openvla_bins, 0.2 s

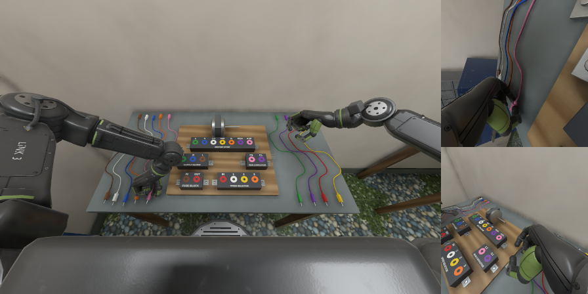R 261 -44 548, -54 66 53, -41 -75 52, 11, tips 17 28 106, 18 65 107, 6 43 74, -10 40 66, -21 39 59. L -270 191 571, -6 95 31, 98 11 -15, 1, tips 18 -35 107, 18 -58 107, 6 -44 67, -10 -40 59, -21 -40 53. Base. Head 0 56. Camera 582, 0 -56 -83

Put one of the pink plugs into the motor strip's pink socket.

128 128 128 128 128 128 30 128 128 128 128 128 128 128 128 128 128 128 128 128 128 128 128 124 122 130 129 128 0 128 128 128 128 128 128 128 128 126 128 127 127 128 128 127 128 128 128 128 128
